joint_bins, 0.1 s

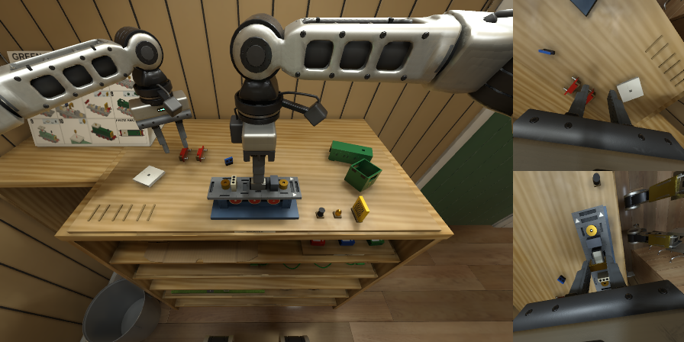R joints 103 16 -92 100 102 -90 -7, 389 -4 128, 0 0 -100, -100 0 0, 29. L joints 89 39 -82 84 89 -98 -107, 509 206 100, -1 0 -100, -47 88 0, 35. Torso joints 399. Base. Head 0 45. Camera 121 0 394, 71 0 -71, 0 -100 0

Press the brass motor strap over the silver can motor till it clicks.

125 132 128 132 125 133 128 40 128 128 128 128 128 128 128 81 128 128 128 128 128 128
